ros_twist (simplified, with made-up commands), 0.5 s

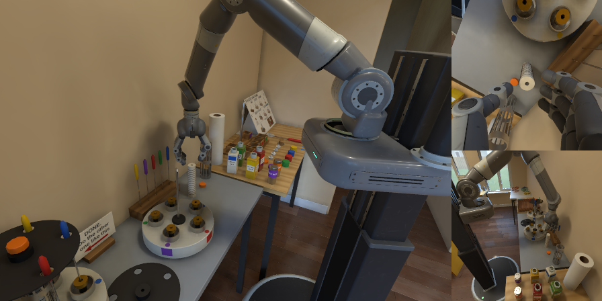R 541 -255 201, -1 1 -100, 98 18 0, 48, tips 0 -37 176, 30 34 178, 0 34 178, -30 34 178. Base. Camera 369 643 677, 3 -90 -44, -100 -6 5

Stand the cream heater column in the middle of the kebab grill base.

twist: {linear: {x: 0.002, y: -0.003, z: -0.025}, angular: {x: 0.00, y: 0.00, z: 0.00}}
gripper: {position: 0.048}
thumb: {thumb_x: 0.000, thumb_y: 0.000, thumb_z: 0.000}
index: {index_x: 0.000, index_y: 0.000, index_z: 0.000}
middle: {middle_x: 0.000, middle_y: 0.000, middle_z: 0.000}
ring: {ring_x: 0.000, ring_y: 0.000, ring_z: 0.000}
cmd_vel: {linear: {x: 0.000, y: 0.000}, angular: {z: 0.000}}
